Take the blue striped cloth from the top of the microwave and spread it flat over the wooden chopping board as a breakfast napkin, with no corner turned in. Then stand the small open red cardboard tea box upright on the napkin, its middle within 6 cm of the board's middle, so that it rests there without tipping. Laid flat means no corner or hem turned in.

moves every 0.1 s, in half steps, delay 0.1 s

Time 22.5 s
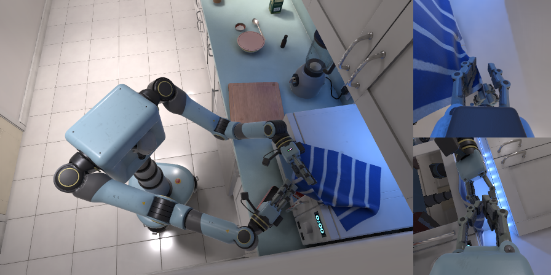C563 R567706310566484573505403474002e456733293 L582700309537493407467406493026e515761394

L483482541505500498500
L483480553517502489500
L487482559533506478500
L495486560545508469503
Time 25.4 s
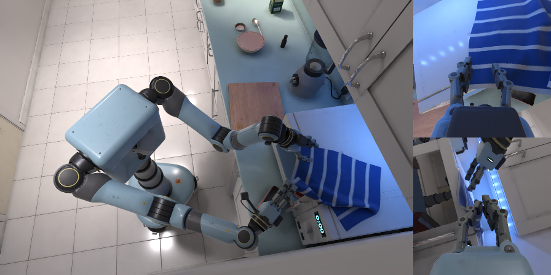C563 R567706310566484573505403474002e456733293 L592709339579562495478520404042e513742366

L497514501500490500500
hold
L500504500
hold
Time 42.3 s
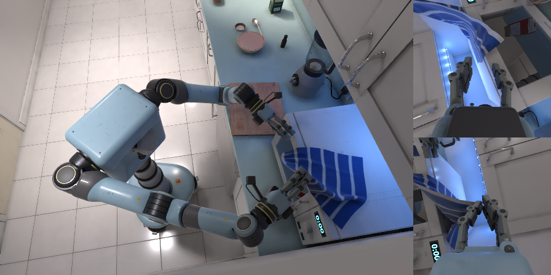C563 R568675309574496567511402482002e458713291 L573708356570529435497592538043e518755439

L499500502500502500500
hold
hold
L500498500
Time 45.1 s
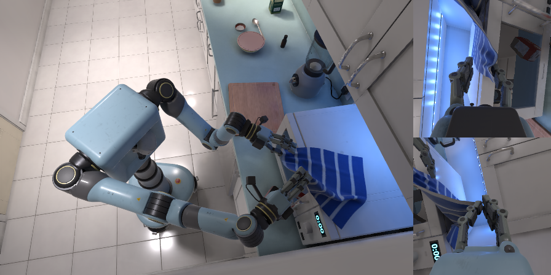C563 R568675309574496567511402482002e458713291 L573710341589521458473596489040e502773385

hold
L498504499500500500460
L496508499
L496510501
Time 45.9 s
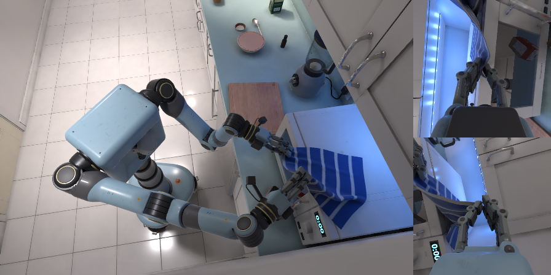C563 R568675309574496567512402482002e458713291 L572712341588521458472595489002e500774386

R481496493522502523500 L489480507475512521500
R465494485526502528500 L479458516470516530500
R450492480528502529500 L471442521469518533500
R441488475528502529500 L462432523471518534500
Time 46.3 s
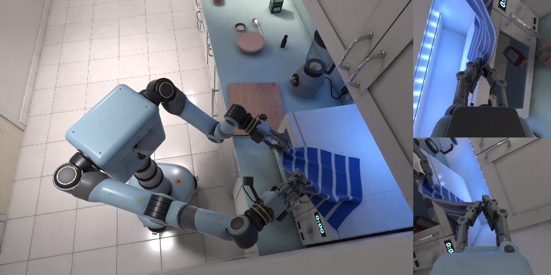C563 R564674306576499565526409468002e457717290 L570707343581526447458588478002e508770393

R439490476528502529500 L456434522475516535500
R438490478528502529500 L452434521476514536500
R438492478528502527500 L449438518477514534500
R439492480528502527500 L443442511479514535500
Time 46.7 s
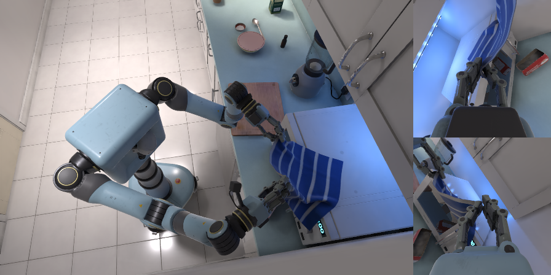C563 R550672300578501562543426448002e455728287 L560693347566533433434568468002e524750407

R438494482527502527500 L440446508481514536500
R436492483525502526500 L435450504483514534500
R436494483525502524500 L431456503484514533500
R435494485525504524500 L426458499485516531500
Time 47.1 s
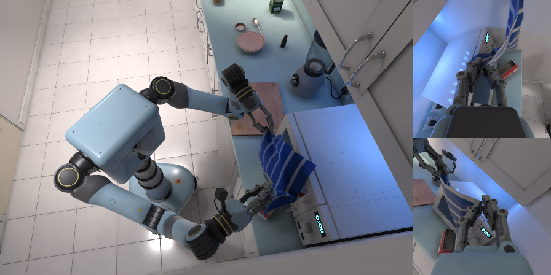C563 R537671296580504560552445435002e452733283 L547683348551538423418547468002e529738409

R437498486524504523500 L425462496487516531500
R436498488522502521500 L425464496489516530500
R436498488521502518500 L425466495491516526500
R438498488519502518500 L430468494491516524500
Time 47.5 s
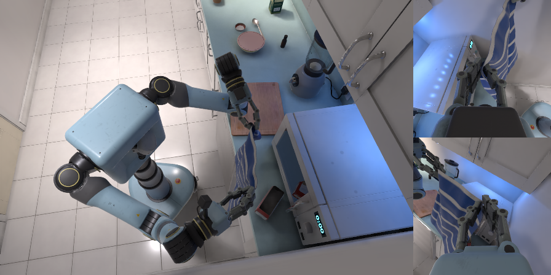C563 R526670293581506559556463426002e450737280 L534677348537540416408529473002e531732408

R444498491515502516500 L434470495492516523500
R454498492514502514500 L444476495494516521500
R464498493514502514500 L456480497496514518500
R476498496513502511500 L471486498496510518500
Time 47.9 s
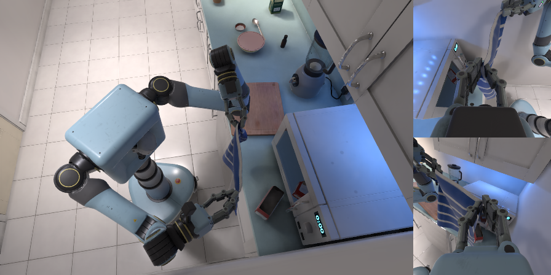C563 R515670291582507557557479421002e446739274 L521672347521541411402512483002e532724404

R484498498511502510500 L481492500498506516500
L491496501
hold
hold
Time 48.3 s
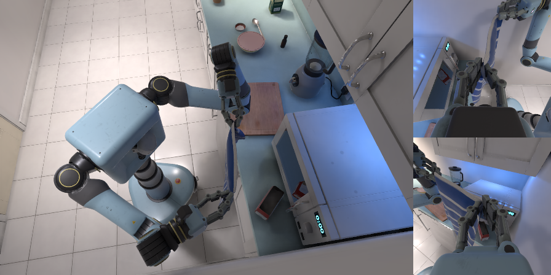C563 R513670290582508556557486419002e445739273 L519670347516542410401505485002e532723404

hold
hold
hold
hold
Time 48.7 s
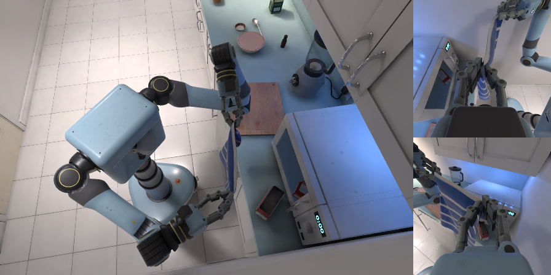C563 R513670290582508557557486419002e445739273 L519670347516542410401505485002e532723404

hold
hold
hold
hold
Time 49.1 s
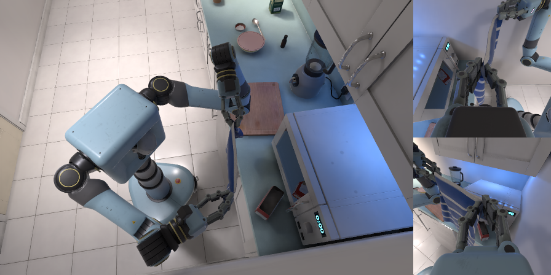C563 R513670290582508557557486419002e445739273 L519671347516542410401505485002e532723404

hold
hold
hold
hold
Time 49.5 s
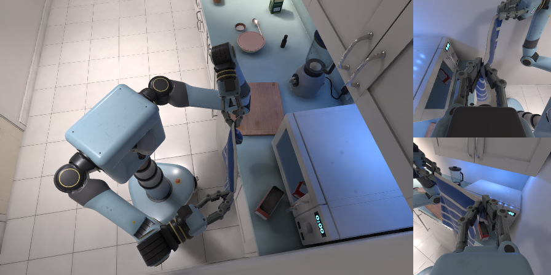C563 R513670290582508557557486419002e445739273 L519671347516542410401505485002e532723404

hold
hold
hold
hold
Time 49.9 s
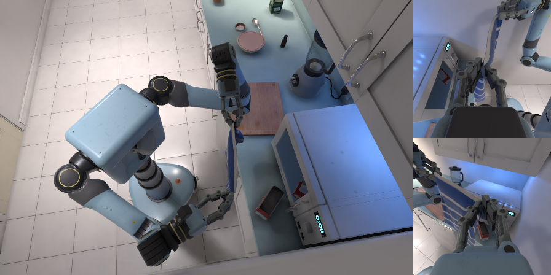C563 R513670290582508557557486419002e445739273 L519671347516542410401505485002e532723404

hold
hold
hold
hold
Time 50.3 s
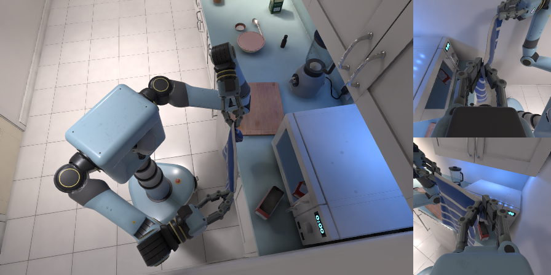C563 R513670290582508557557486419002e445739273 L519671347516542410401505485002e532723404

hold
hold
hold
hold
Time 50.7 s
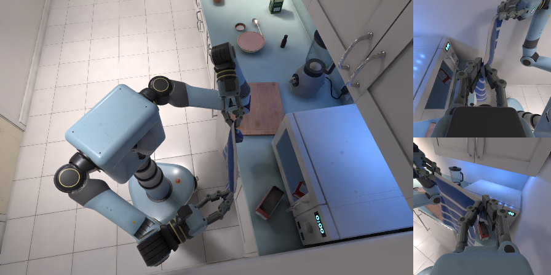C563 R513670290582508557557486419002e445739273 L519671347516542410401505485002e532723404

hold
hold
hold
hold
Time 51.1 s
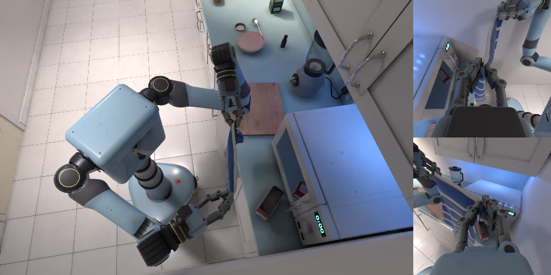C563 R513670290582508557557486419002e445739273 L519671347516542410401505485002e532723404

hold
hold
hold
hold
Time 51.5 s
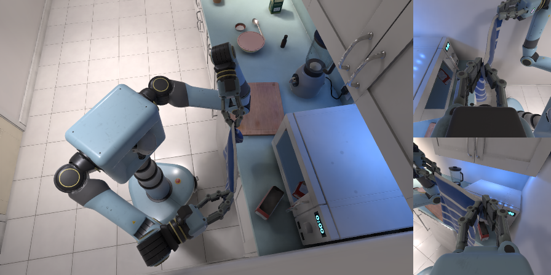C563 R513670290582508557557486419002e445739273 L519671347516542410401505485002e532723404

hold
hold
hold
hold
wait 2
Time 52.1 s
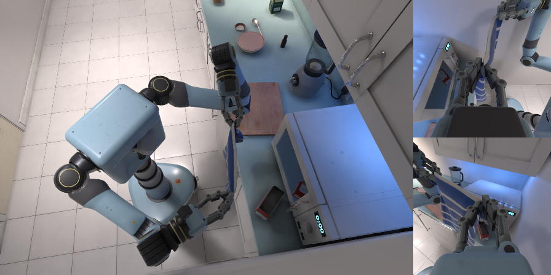C563 R513670290582508557557486419002e445739273 L519671347516542410401505485002e532723404

hold
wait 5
L498498499
R498490499e498492499 L498490499e499494504
R497478501e497478501 L497478501e498482506
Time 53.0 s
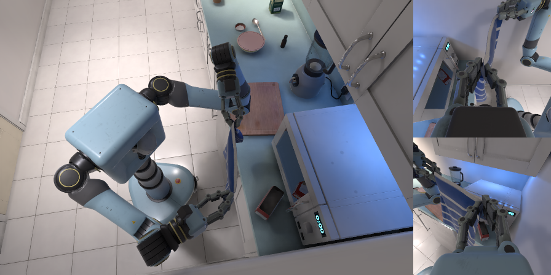C563 R513670290582508557557486419002e445739273 L519670347516542410401505485002e532723404

R497462501e497464501 L497464503e496468505
R497454503e497454501 L497454503e496458501
R497442501e498444499 L498442499e496446494
R498438499e498438499 L498438499e496442492
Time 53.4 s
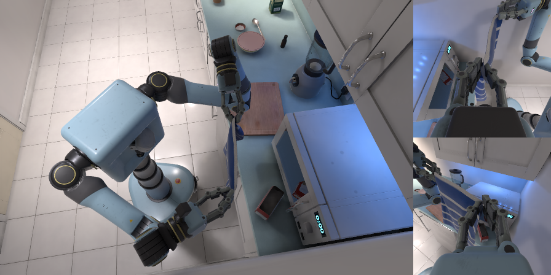C563 R513660291582508557557486419002e444730273 L519661347516542410401505485002e531714404

R498444499e498444499 L498444499e497448497
R500450500e497450501 L500448500498500499500e497452501
R500454500e497454501 L500452500e497456503
R500454500e497454501 L500454500e497456503
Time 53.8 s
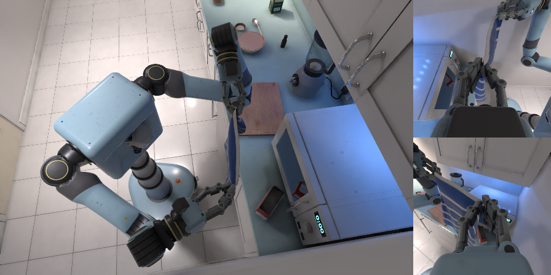C563 R513649291582508557557486419002e444719273 L519650347516541410401506485002e530704403

R498452499e497454501 L498454499e497454501
R498456499e497456501 L497456501e497456501
R500458500e497458501 L499458502e497458501
R500460500e497460501 L500460500e497460501
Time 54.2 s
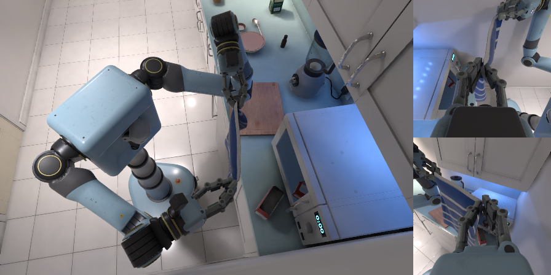C563 R513641290582508557557486419002e443710273 L519641347516541410401506485002e530695403

R499456502e497456501 L500456500e497458501
R497458501e497458501 L498458499e497458501
R498466499e497464503 L499466502e497466508
R500478500502500501500e497476503 L500478500e499478510
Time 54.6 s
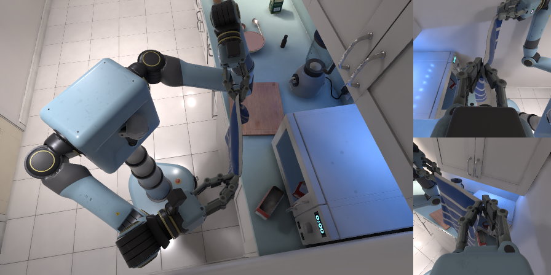C563 R513633290582508557557486419002e443703274 L519634347516541410401506485002e529689403

hold
hold
hold
hold
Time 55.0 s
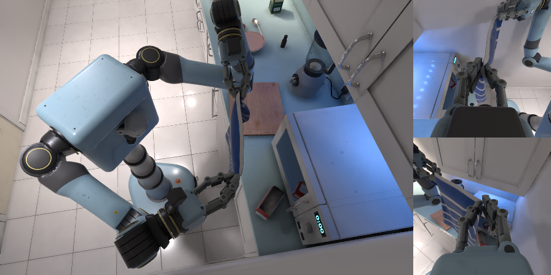C563 R513632290582508557557487419002e442700274 L519632347516541410401506485002e529686405

hold
hold
hold
hold
hold
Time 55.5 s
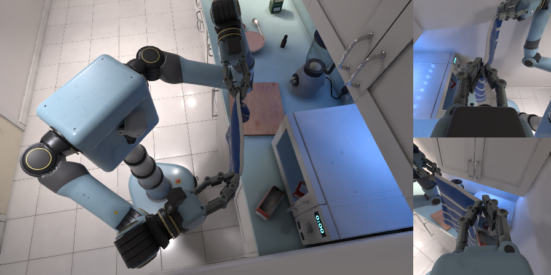C563 R513631290582508557557486419002e442700274 L519632347516541410401506485002e529686405

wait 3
R500514500503500503500 L497512501502500505500
R502532501506500506500 L497532501506500508500
R505566504513502511500 L497566503512502515500
R507594505520500516500 L497594503516502521500
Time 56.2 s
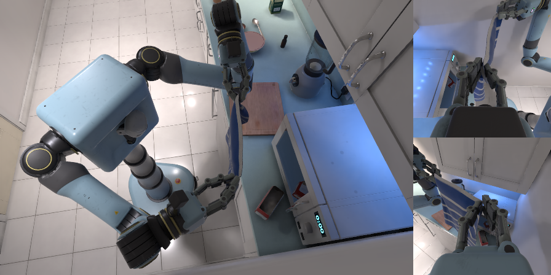C563 R514638290582509557557492418002e441705276 L519639347513545412401501486002e529690407

R508610507526500518500 L495610507517502523500
R506610506527498518500 L495612507519502519500
R506610508527498520500 L495610509520504516500
R506610508525498520500 L494610511522506510500
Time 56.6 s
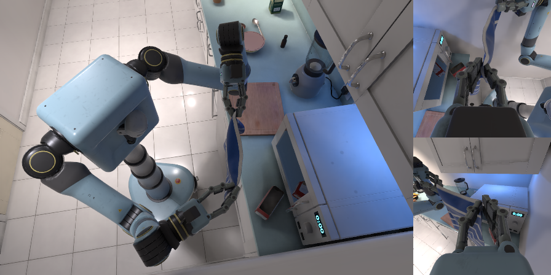C563 R515660292581508558557515419002e435723283 L518661348505557418402489486002e525705417

R507610509525498520500 L494610511523506508500
R507610511524496521500 L495610513523504508500
R505610515524494521500 L496610518523504508500
R504610518524490521500 L494610523523506506500
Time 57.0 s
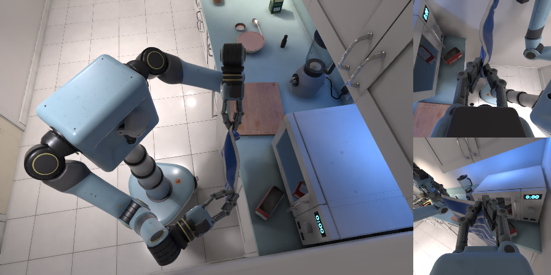C563 R516683294578509562555536425002e428735291 L518684350499569427402486488002e519717425

R502610524524484521500 L493610531523506506500
R503610529522480523500 L493610538521506506500
R503612533521478525500 L491610542521506506500
R502610535520478526500 L491610543524506504500
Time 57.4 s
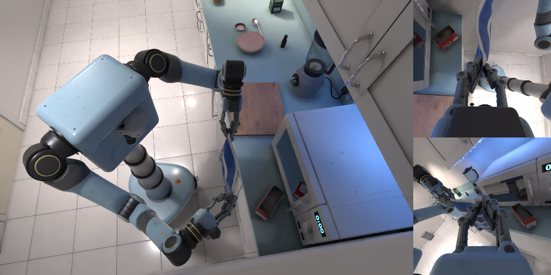C563 R517705300568509573557556440002e423741297 L516707357493579439402484490002e510725440

R502610535518478526500 L493610542522506504500
R502610530517480525500 L495610538520506503500
R503610527516482527500 L496610535515506501500
R505610523515484529500 L497608531510504501500
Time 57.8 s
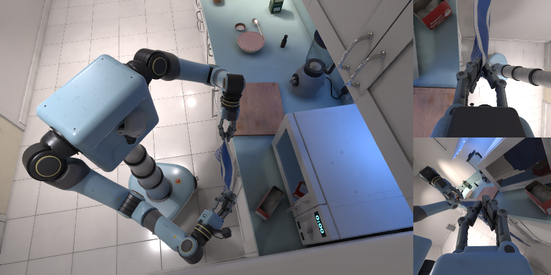C563 R517725306556510582554571455002e422743300 L515727363489586449402483492002e502729449

R505612521515488529500 L501608528504504499500
R505612521513492530500 L503608527
R503610520510496531500 L504610525499502496500
R504606518506496530500 L505606523499502496500
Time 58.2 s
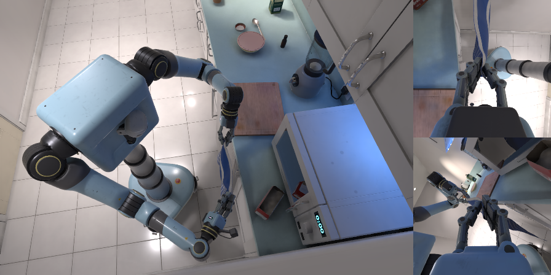C563 R518748311547511588542585468002e423742301 L516749369488587452402483494002e491732460

R503592514503498529500 L504592518499502496500
R505574510499500525500 L503572514499502497500
R502550505498502518500 L503548510499502497500
R501530504496502511500 L502528505499502497500
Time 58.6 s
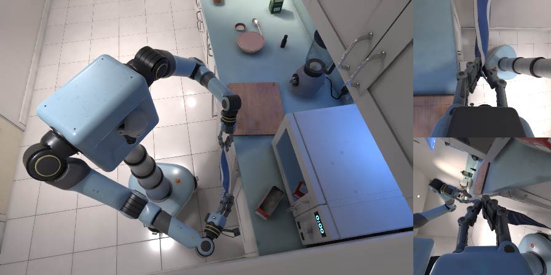C563 R519766315543517589525592470002e425740299 L517768372489587452401485496002e480735465

R499514502 L499512502
R499504502499500502500
hold
hold
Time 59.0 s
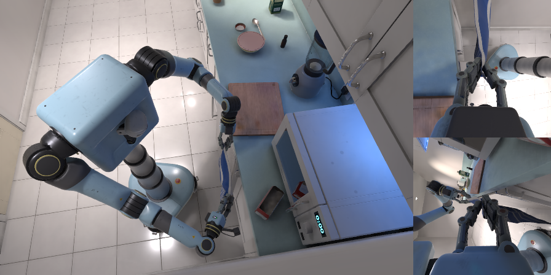C563 R519768315542519588523592469002e426740300 L517770373490587452401486496002e479736465

hold
hold
hold
hold
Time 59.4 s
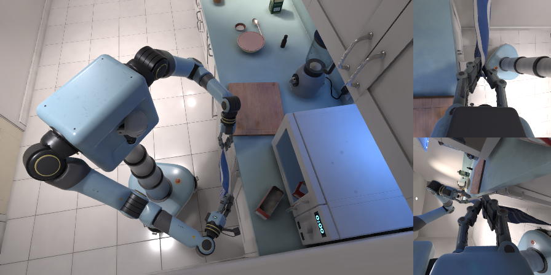C563 R519768315542519588523592469002e426740299 L517770373490587452401486496002e479736465

hold
hold
hold
hold
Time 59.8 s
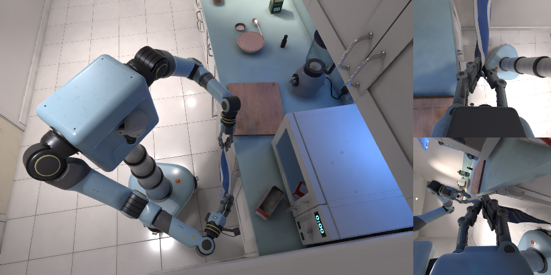C563 R519768315542519588523592469002e426740299 L517770373490587452401486496002e479736465

hold
hold
hold
hold
hold
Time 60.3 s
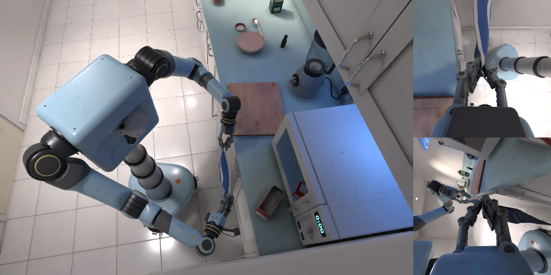C563 R519768315542519588523592469002e426740299 L517770373490587452401486496002e479736465

hold
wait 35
L502500501
R504498499504502506500 L506500500503498492500
R509498499507506515500 L515500501505496485500
